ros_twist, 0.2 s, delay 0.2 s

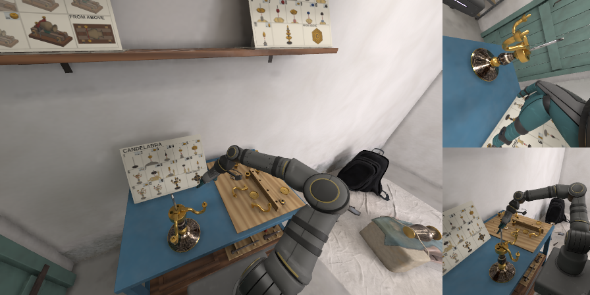R 477 26 167, 40 9 -91, -16 99 3, 56, tips 13 -7 104, 12 86 105, 6 36 63. Base. Camera 20 126 708, 76 -29 -59, -36 -93 0

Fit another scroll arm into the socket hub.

twist: {linear: {x: 0.015, y: -0.178, z: -0.105}, angular: {x: -0.01, y: -0.14, z: 0.52}}
gripper: {position: 0.056}
thumb: {thumb_x: 0.000, thumb_y: 0.000, thumb_z: 0.000}
index: {index_x: 0.000, index_y: 0.000, index_z: 0.000}
middle: {middle_x: 0.000, middle_y: 0.000, middle_z: 0.000}
cmd_vel: {linear: {x: 0.000, y: 0.000}, angular: {z: 0.00}}
